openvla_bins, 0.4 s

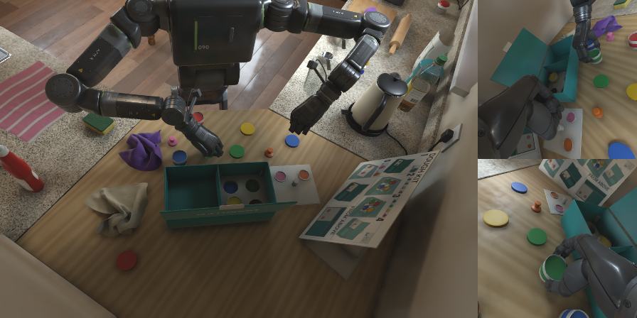R -105 -38 1114, -4 38 92, 88 44 -15, 45, tips 15 15 124, 24 75 126, 6 75 126, -10 41 57, -21 40 52. L 180 -99 1028, -19 56 80, 77 -43 48, 0, tips 21 -44 80, 17 -47 124, 6 -44 75, -10 -40 67, -22 -39 60. Base. Camera 988, 12 -52 -85

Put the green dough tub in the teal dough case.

144 108 80 128 128 128 81 128 128 128 128 128 128 128 128 128 127 129 127 127 129 127 128 128 128 128 128 128 0 128 128 128 128 128 128 128 128 128 128 128 128 128 128 128 128 128 128
